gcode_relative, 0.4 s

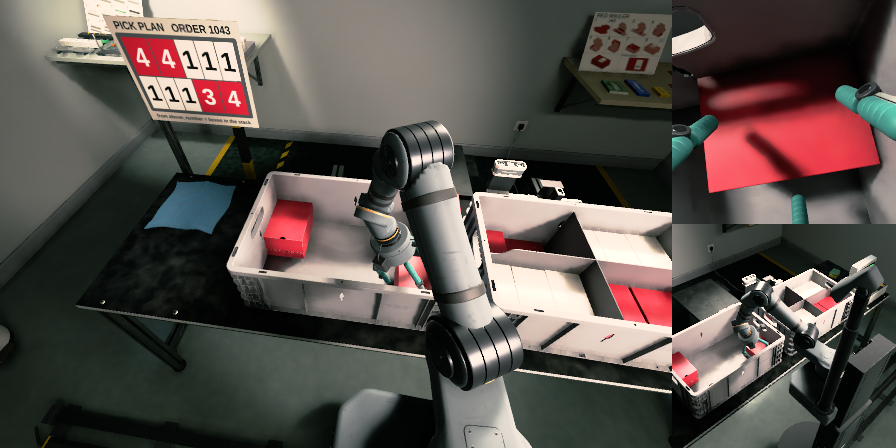R 506 48 117, 2 -45 -89, -85 -48 22, 128. Base. Head 10 49. Camera 17 182 872, 65 12 -75, 17 -98 0

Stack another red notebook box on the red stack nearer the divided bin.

G91 G1 X5.6 Y16.2 Z44.7 A1.9 B-0.1 C0.1 S127.7
